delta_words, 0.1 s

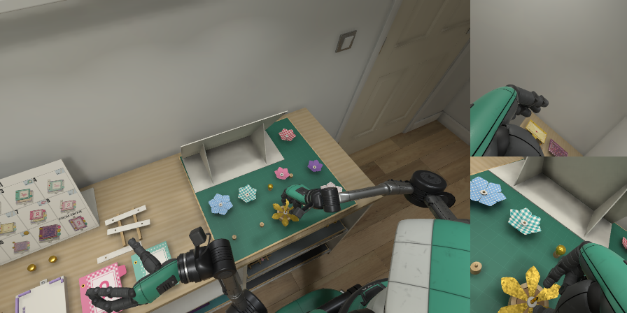R 176 926 442, -14 99 -7, -52 -1 86, 13, tips 15 27 125, 15 66 126, 7 44 74, -10 41 66, -22 39 59. L -262 582 146, -91 14 38, 40 16 90, 96, tips 15 12 123, 21 -106 124, 4 -106 125, -13 -107 122, -28 -104 102. Base. Camera 1829, -2 81 59, 100 2 0

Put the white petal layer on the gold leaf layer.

R right 21 up 8 away 9 tipnear 1 cw 1 tipleft 1 open 3t501497500i500504500m500500500r499500499l500500500 L right 0 B500500500
